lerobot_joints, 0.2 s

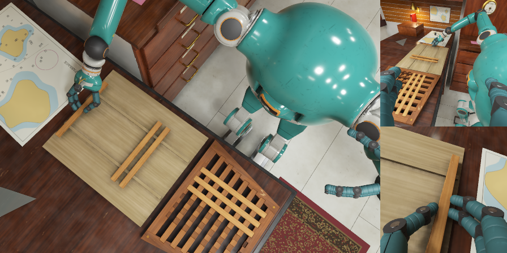R joints 72 114 -75 106 -85 14 -96, 540 -518 813, 67 7 -74, 31 -93 20, 15, tips 0 -17 145, 12 18 147, -12 12 147. L joints 48 66 55 137 -42 87 -85, 267 204 1128, 19 -91 -38, -98 -21 3, 126, tips 0 75 145, 12 -74 147, -12 -74 147. Torso joints 360. Base. Camera 601 21 1836, -23 -19 -95, -64 77 0
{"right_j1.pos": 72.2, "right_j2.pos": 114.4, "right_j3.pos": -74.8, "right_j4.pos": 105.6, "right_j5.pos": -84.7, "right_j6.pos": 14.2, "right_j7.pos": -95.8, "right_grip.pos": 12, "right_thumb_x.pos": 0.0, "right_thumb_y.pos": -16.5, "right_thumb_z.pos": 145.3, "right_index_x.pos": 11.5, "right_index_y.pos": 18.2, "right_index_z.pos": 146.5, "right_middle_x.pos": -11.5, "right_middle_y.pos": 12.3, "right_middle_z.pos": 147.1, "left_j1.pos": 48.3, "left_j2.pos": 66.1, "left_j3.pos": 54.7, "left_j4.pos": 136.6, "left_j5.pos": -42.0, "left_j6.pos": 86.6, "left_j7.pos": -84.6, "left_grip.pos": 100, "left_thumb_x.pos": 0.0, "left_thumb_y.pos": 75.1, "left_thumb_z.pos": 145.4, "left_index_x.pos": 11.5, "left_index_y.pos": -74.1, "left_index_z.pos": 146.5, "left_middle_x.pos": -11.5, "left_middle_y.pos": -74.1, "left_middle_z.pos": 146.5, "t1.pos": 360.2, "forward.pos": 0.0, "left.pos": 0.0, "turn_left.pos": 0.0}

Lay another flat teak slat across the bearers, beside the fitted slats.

{"right_j1.pos": 73.1, "right_j2.pos": 115.9, "right_j3.pos": -73.6, "right_j4.pos": 106.4, "right_j5.pos": -82.2, "right_j6.pos": 16.2, "right_j7.pos": -97.5, "right_grip.pos": 0, "right_thumb_x.pos": 0.0, "right_thumb_y.pos": -12.3, "right_thumb_z.pos": 143.8, "right_index_x.pos": 11.5, "right_index_y.pos": 18.2, "right_index_z.pos": 146.6, "right_middle_x.pos": -11.5, "right_middle_y.pos": 6.2, "right_middle_z.pos": 145.0, "left_j1.pos": 48.3, "left_j2.pos": 66.1, "left_j3.pos": 54.7, "left_j4.pos": 136.6, "left_j5.pos": -42.0, "left_j6.pos": 86.7, "left_j7.pos": -84.6, "left_grip.pos": 100, "left_thumb_x.pos": 0.0, "left_thumb_y.pos": 75.2, "left_thumb_z.pos": 145.4, "left_index_x.pos": 11.5, "left_index_y.pos": -74.1, "left_index_z.pos": 146.5, "left_middle_x.pos": -11.5, "left_middle_y.pos": -74.1, "left_middle_z.pos": 146.5, "t1.pos": 360.2, "forward.pos": 0.2, "left.pos": 0.0, "turn_left.pos": 0.0}
